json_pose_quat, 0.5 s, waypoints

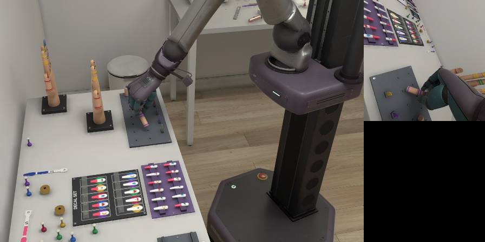R 520 -127 829, 8 -26 -96, 96 27 0, 3, tips 15 33 125, 16 58 126, 7 44 67, -10 42 60, -22 41 54. Base. Camera 922 966 1629, -37 -72 -58, -90 44 1
{"arm": {"position": [0.520, -0.127, 0.829], "rotation": [0.108, 0.598, 0.790, -0.080], "gripper": 0.003, "thumb": [0.015, 0.033, 0.125], "index": [0.016, 0.058, 0.126], "middle": [0.007, 0.044, 0.067], "ring": [-0.010, 0.042, 0.060], "little": [-0.022, 0.041, 0.054]}, "base": [0.000, 0.000, 0.000]}

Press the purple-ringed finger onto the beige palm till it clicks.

{"arm": {"position": [0.520, -0.125, 0.834], "rotation": [0.319, 0.446, 0.818, -0.175], "gripper": 0.000, "thumb": [0.017, 0.040, 0.123], "index": [0.017, 0.052, 0.124], "middle": [0.007, 0.044, 0.068], "little": [-0.021, 0.041, 0.055]}}
